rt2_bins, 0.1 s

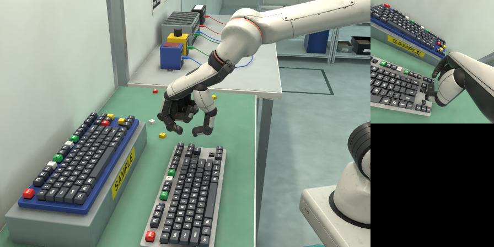R 508 -135 79, -2 7 -100, 85 -52 -5, 10, tips 24 44 155, 25 89 157, 9 62 105, -14 57 93, -30 55 85. Camera 680 687 564, -17 -86 -47, -98 20 0

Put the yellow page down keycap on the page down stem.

0 129 107 126 126 124 122 237 128 128 128 128 128 128 128 128 128 128 128 128 128 128 128
